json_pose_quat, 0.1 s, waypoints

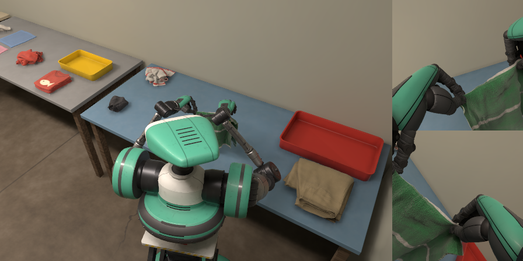R 548 -86 296, 44 -15 -89, 90 12 42, 0, tips 18 40 125, 22 55 127, 3 50 127, -12 47 122, -28 49 109. L 548 76 294, 35 -40 -85, -89 13 -43, 0, tips 18 -39 124, 21 -51 126, 9 -52 126, -12 -47 122, -28 -49 109. Base. Camera -630 -227 1296, 71 18 -68, 22 -98 -3
{"right": {"position": [0.548, -0.086, 0.296], "rotation": [0.218, 0.655, 0.717, 0.094], "gripper": 0.000, "thumb": [0.018, 0.040, 0.125], "index": [0.022, 0.055, 0.127], "middle": [0.003, 0.050, 0.127], "ring": [-0.012, 0.047, 0.122], "little": [-0.028, 0.049, 0.109]}, "left": {"position": [0.548, 0.076, 0.294], "rotation": [0.012, -0.598, 0.753, -0.274], "gripper": 0.000, "thumb": [0.018, -0.039, 0.124], "index": [0.021, -0.051, 0.126], "middle": [0.009, -0.052, 0.126], "ring": [-0.012, -0.047, 0.122], "little": [-0.028, -0.049, 0.109]}, "base": [0.000, 0.000, 0.000]}

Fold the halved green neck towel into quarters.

{"right": {"position": [0.548, -0.085, 0.295], "rotation": [0.215, 0.655, 0.718, 0.097], "thumb": [0.022, 0.086, 0.096], "index": [0.019, 0.026, 0.112], "middle": [0.006, 0.035, 0.117], "little": [-0.027, 0.050, 0.109]}, "left": {"position": [0.549, 0.077, 0.293], "rotation": [0.011, -0.601, 0.752, -0.270], "thumb": [0.022, -0.081, 0.099], "index": [0.018, -0.026, 0.113], "middle": [0.005, -0.039, 0.118], "little": [-0.028, -0.050, 0.109]}, "base": [-0.004, -0.062, 0.101]}
